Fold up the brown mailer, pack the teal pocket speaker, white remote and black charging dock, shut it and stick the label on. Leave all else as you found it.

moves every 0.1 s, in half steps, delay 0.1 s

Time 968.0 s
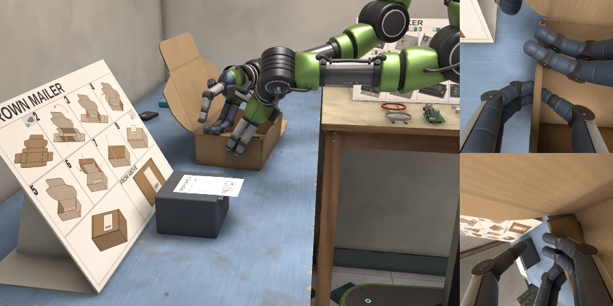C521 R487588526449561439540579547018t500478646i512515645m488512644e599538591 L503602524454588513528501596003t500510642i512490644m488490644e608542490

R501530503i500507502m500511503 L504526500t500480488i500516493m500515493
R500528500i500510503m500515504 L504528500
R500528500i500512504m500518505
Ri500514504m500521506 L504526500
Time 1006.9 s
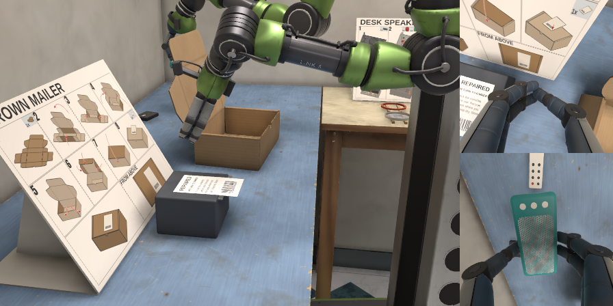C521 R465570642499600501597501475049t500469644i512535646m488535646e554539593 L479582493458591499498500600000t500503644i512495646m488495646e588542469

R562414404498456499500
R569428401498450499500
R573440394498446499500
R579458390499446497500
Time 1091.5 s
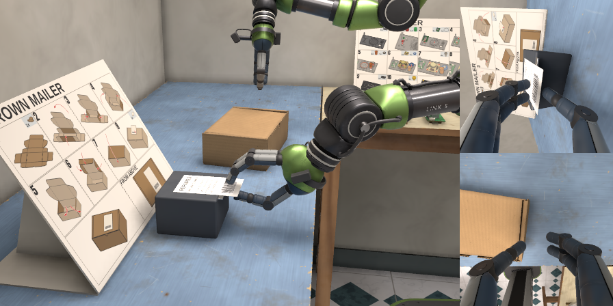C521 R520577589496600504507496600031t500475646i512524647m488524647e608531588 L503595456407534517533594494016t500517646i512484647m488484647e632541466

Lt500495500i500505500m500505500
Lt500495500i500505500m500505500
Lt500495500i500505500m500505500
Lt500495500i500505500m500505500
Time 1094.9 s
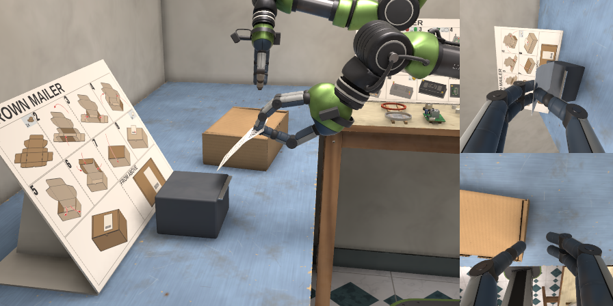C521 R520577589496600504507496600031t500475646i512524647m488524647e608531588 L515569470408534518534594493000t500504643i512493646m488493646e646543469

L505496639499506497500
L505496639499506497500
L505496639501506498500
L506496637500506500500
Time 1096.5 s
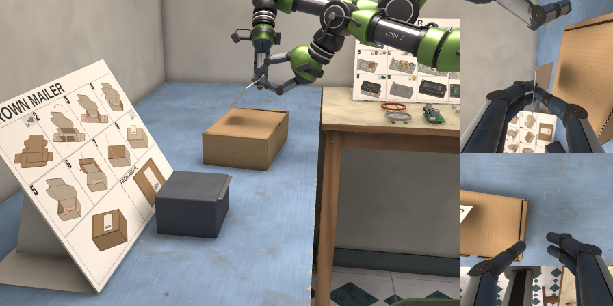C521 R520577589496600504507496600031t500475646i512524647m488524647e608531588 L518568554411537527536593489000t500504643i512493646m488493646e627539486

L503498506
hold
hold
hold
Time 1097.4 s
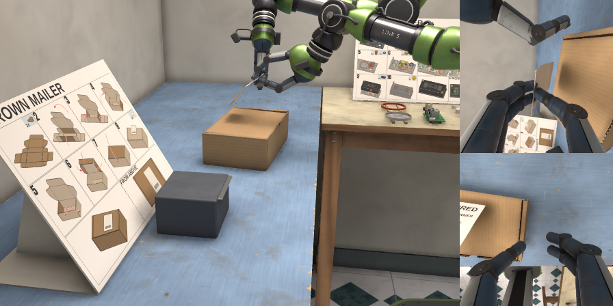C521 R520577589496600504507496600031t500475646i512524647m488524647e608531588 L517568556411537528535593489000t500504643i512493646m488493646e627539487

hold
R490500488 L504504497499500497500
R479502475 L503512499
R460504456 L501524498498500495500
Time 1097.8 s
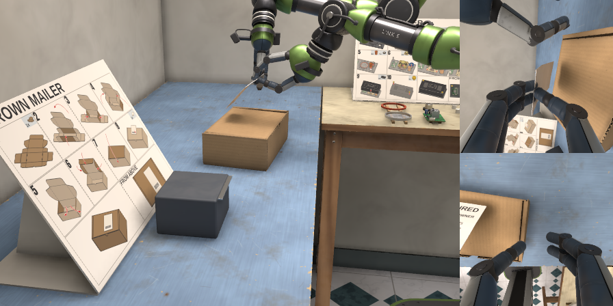C521 R518578587496600504507496600031t500475646i512524647m488524647e607530588 L518569556412538527536592489000t500504644i512493646m488493646e626538487

R447506442500498500500 L501532498498500495500
R437508435 L501538498498500495500
R437510430 L504538497498500495500i500524485m500525485
R447518424 L506540497498500495500
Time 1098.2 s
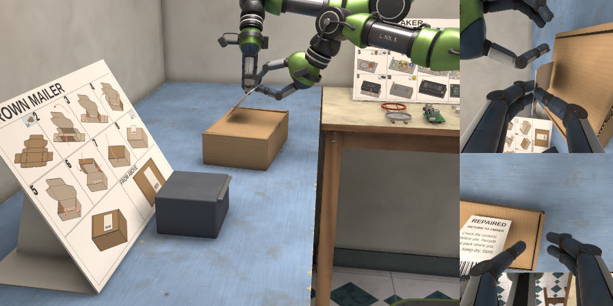C521 R509579579497600504506496600031t500475646i512524647m488524647e598525585 L517575556413541527539591488000t500504644i512493646m488493646e626538487

R461528416 L511538497
R472536412 L516538495498500495500
R477538415 L519536494498500492500
R485534440 L520534492498500487500
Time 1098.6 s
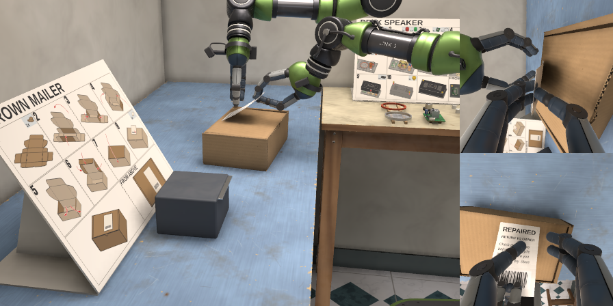C521 R502585565497600504506496600031t500475646i512524647m488524647e592520580 L519581555414544526542590487000t500504644i512494646m488493646e626538487

R494530465 L519534494497500485500
R499526488 L516530495497500485500
R502526496499500502500 L513524498496500486500
R503522499
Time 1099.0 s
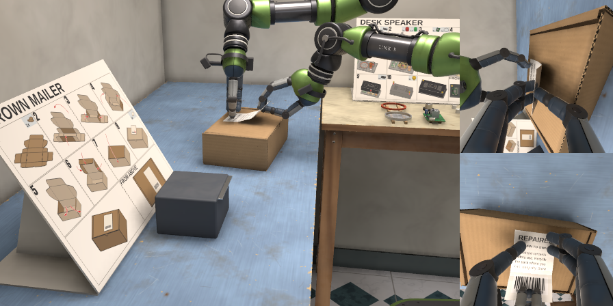C521 R501590561496600504506497600031t500476645i512524647m488524647e590518578 L522587555418552525550585485000t500504644i512494646m488493646e625538488

R503516499
hold
hold
Rt500498501
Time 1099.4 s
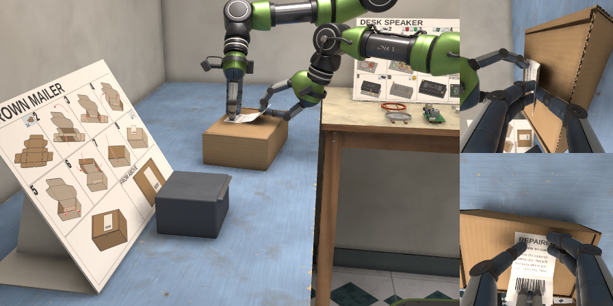C521 R501591561496600503506498600030t500477645i512524647m488524647e589518578 L522587554419553525550585485000t500504644i512494646m488493646e625538488

Rt500497501
Lt500481491i500525485
hold
Rt500496501 L500498500t500490495i500513493m500513493
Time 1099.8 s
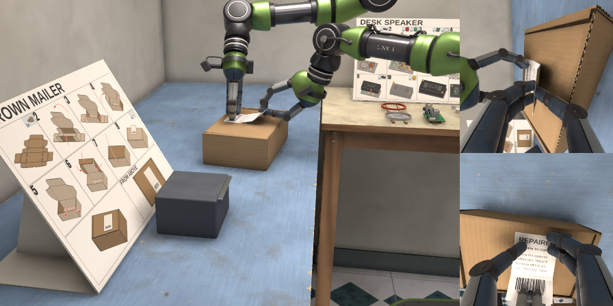C521 R501591561496600503506498600030t500477645i512524647m488524646e589518578 L522588554419553525550585485000t500505644i512494646m488493646e625538488

Rt500496502 L498494499t500500499i500501500m500501500
L497492501t500501500i500499500m500499500
Rt500496502 L495490502t500502500i500498500m500498500
Rt500495502 L495490502t500501500i500499500m500499500
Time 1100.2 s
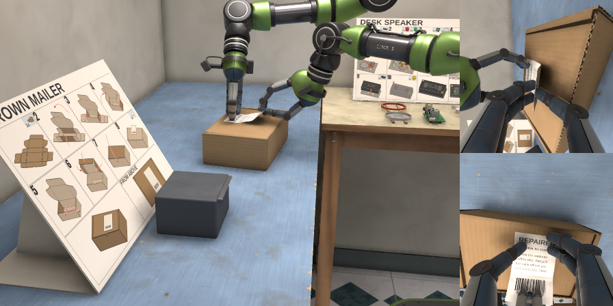C521 R501590561496600503506498600030t500477645i512524647m488524647e589518578 L522586555419553525551585485000t500507644i512491647m488491647e624538488

L493490501t500502500i500498500m500498500
L495490502t500509501i500493500m500493500
L495490502t500518501i500487500m500487500
Rt500494502 Lt500519500
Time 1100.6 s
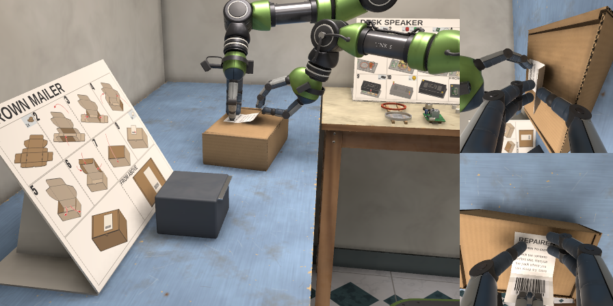C521 R501590561496600502506498600030t500476645i512524647m488524647e589518578 L521585555419553525551585484013t500515645i512486647m488485647e624537489

L496496500t500515500
R504506502 L497498501501500503500t500510500
R504496500 L498500499502500508500
R513488498t500494502 L500500500504500514500t500502501
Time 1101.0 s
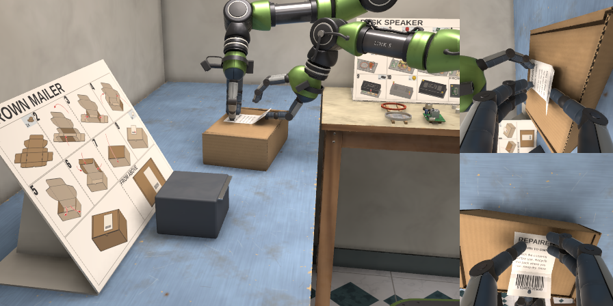C521 R501590561496600503506498600031t500475646i512524647m488524647e589518578 L520585555418552525549586485035t500530645i512478647m488478647e624537489

R527482492 L500500500505500516500t500499501
R541482488t500498500 L503498499504500518500t500498501
R548488487t500503499 L505496498505502516500t500497500
R543502487t500504499 L505496498504502514500t500496500
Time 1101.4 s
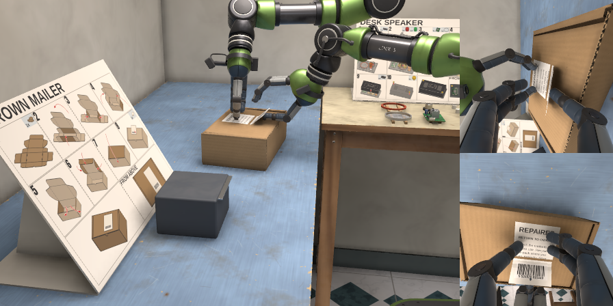C521 R506588560496600504506497600035t500471647i512524647m488524647e596523578 L520585555414544527542590487033t500528646i512478647m488478647e627539487

R529514493t500504499 Lt500496500
R514520496 Lt500496500
R504522497 Lt500497500
R503518499 Lt500497500
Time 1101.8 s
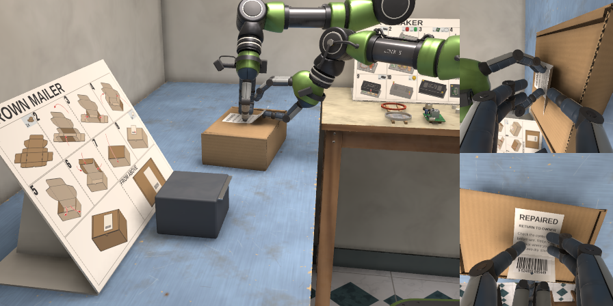C521 R509590558496600503506497600031t500475645i512524647m488524647e599525577 L520584555413540528538591488030t500525646i512478647m488478647e628539486

Lt500496500
hold
Lt500495499
L503498499
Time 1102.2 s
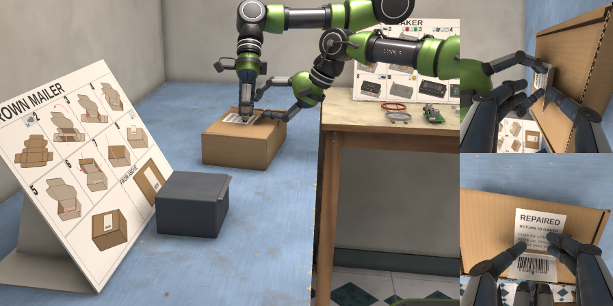C521 R509591558496600503506498600031t500476645i512524647m488524647e598525577 L520585555413540528538592488029t500525647i512478647m488478647e628539486

Rt500498501 Lt500496498
L504496497501498503500t500496498
L505494498502498508500t500496498
L508490498505500516500
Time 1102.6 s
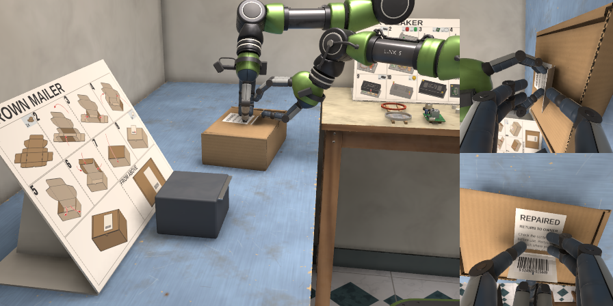C521 R509591558496600502506498600031t500476645i512524647m488524647e598525578 L520584555412538527536592489029t500524646i512478647m488478647e628539486

Rt500498501 L509484496505500521500t500495498
L512480495507500522500
Rt500497501 L514476496506500519500t500492498
L514474496t500490497
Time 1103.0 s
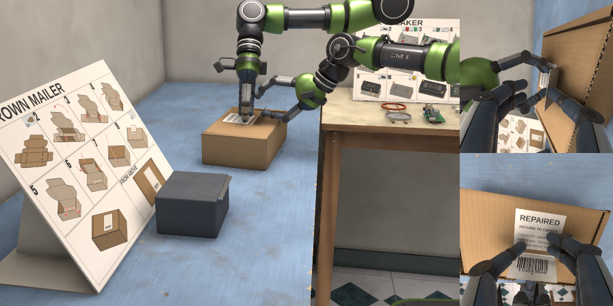C521 R509591558496600502506498600031t500475645i512524647m488524646e599525578 L521582555408527528526596492034t500529647i512478647m488478647e632540483

L515472497502500508500t500488496
Rt500498502 L514472499502500505500t500486496
Rt500497502 L514472499t500485496
L514472499t500484495
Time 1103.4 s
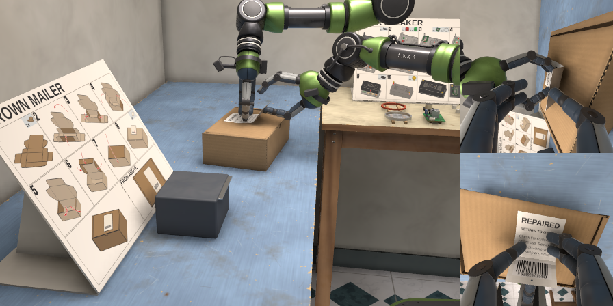C521 R509590558496600502506498600030t500476645i512524647m488524647e598525578 L522579554407525528524597492034t500529647i512478647m488478647e634541482

L515472497t500483495
Rt500495503 L519474494t500484495
L525478491
Rt500495502 L527480492t500494497
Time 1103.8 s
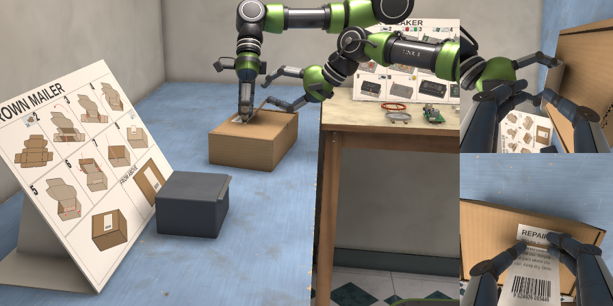C521 R509590558496600502506498600030t500476646i512524647m488524647e598525578 L525575553407525528523597493023t500518644i512478647m488478647e636541480

L527482492t500494498
L521488495t500495498
Lt500496499
L507498499t500504501
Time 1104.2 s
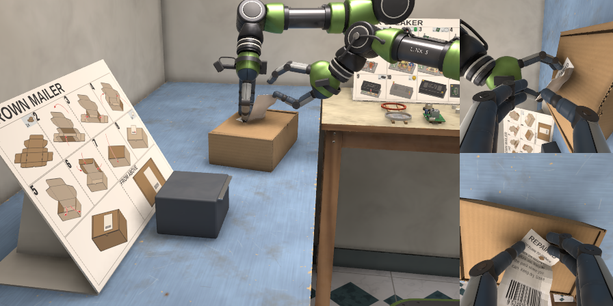C521 R509590558495600502506498600033t500474646i512524647m488524647e598525578 L528573553407524529523597493019t500514643i512478647m488478647e638542478

Lt500508503
Lt500508502
hold
Rt500498501
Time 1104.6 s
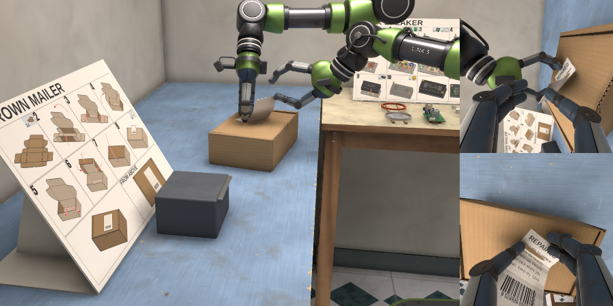C521 R509590558495600502506498600033t500474646i512524647m488524647e598525578 L529573553407524529523597493028t500523645i512478647m488478647e638542478

Rt500498500
L500500500
Rt500499500 L499500502
hold
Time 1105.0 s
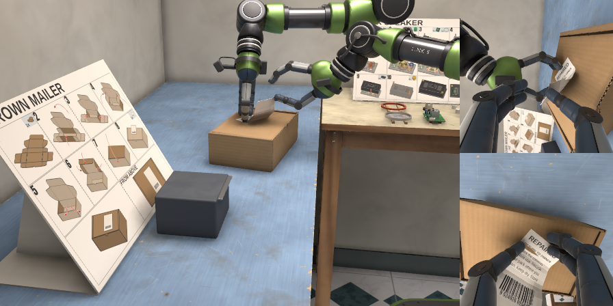C521 R509590558496600502506498600033t500474645i512524647m488524646e598525578 L528573553407524529523597493028t500523645i512478647m488478647e638542478

hold
Rt500500501
hold
hold
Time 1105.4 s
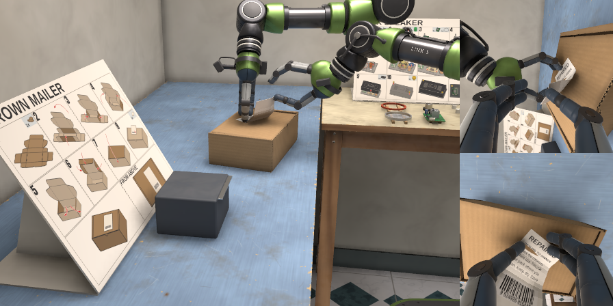C521 R509590558496600503506498600033t500474645i512524647m488524646e598525578 L528573553407524529523597493028t500523645i512478647m488478647e638542478

Rt500501501 L499500497502504501500
Rm500499500 L497502494502510501500
L493504487500516500500
L491506486500520500500
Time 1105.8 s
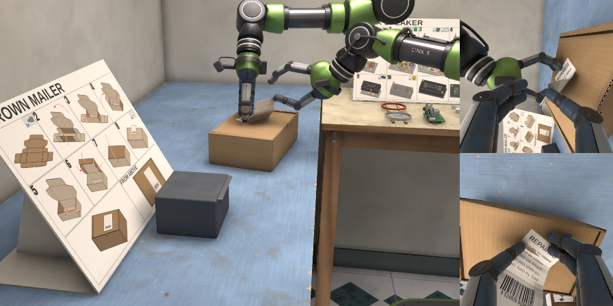C521 R509590558495600502506498600032t500475646i512524647m488524647e598525578 L528574552409524534523597492028t500523645i512478647m488478647e639542477

L491504486500520500500
L492504489499518502500
Rt500501500
hold
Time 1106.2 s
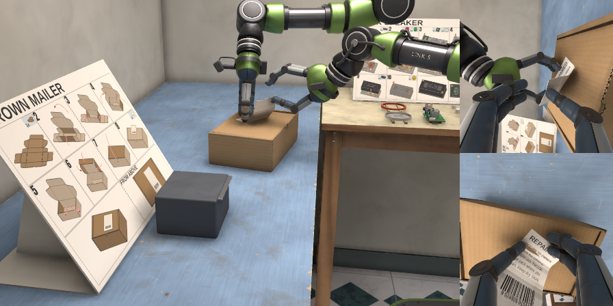C521 R509590558495600502506498600032t500475646i512524647m488524647e598525578 L526574550412524542521597490028t500523645i512478647m488478647e639542475

L501500498500502500500
hold
hold
hold
